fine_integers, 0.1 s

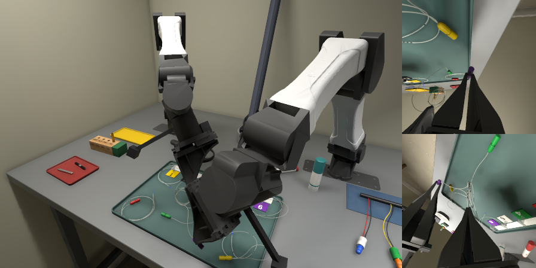R 419 -5 95, 21 57 -80, -66 -52 -54, 1. L 500 69 52, 7 -69 -72, 96 -14 23, 7. Camera 751 217 422, -77 -44 -46, -49 87 -1
41901,-494,9454,-22949,9843,473,56,49993,6866,5249,19203,15143,-5281,679

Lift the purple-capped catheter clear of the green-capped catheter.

41821,-1273,9161,-22932,9828,519,18,49231,6651,3672,19424,16090,-6700,322
